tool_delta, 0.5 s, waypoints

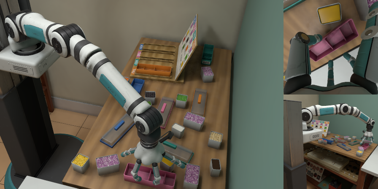R 46 885 638, 5 100 -1, -26 0 -97, 83, tips 0 -50 147, 112 -36 129, 29 40 146, -29 40 146, -113 -36 129. Base. Camera 954, 1 64 77, 100 -2 0

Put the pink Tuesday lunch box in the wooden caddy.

R498497536500500500501i500500500m500500500r500500500l500500500
